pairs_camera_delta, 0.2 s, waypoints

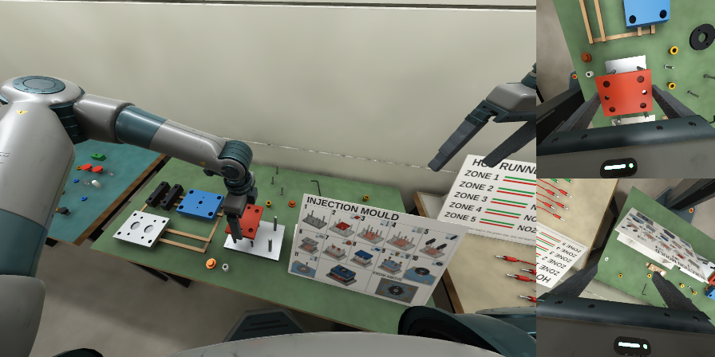R 453 -37 413, 0 67 74, -100 7 -7, 128. L -77 132 593, -1 67 74, 24 -72 65, 116. Base. Camera 1545, 0 -67 -74

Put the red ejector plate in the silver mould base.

R: position x=-1 y=+0 z=+0 rotation rx=+0.0 ry=-0.1 rz=+0.1 | L: position x=+24 y=+18 z=+22 rotation rx=+0.2 ry=+0.3 rz=-0.2 grip=-10 | base forward=+0 left=+0 turn_left=+0.0
